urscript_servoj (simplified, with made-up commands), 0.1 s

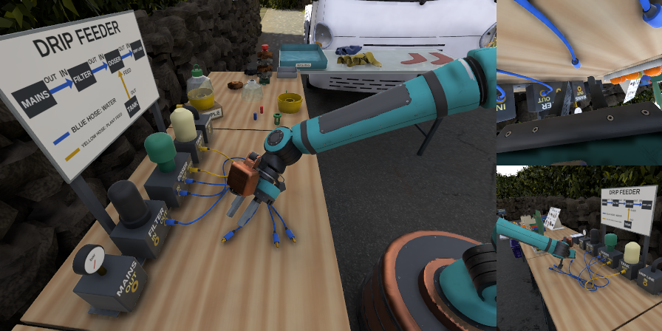R joints 17 11 110 68 52 -105, 811 -64 838, 57 58 -58, -71 70 0, 30. Camera 760 292 1308, 3 -77 -64, -100 -1 -4
servoj([0.3021, 0.1887, 1.9259, 1.1834, 0.9009, -1.8254])
rq_move(186)

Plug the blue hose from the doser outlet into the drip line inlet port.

servoj([0.2994, 0.1924, 1.9251, 1.1843, 0.8986, -1.8251])
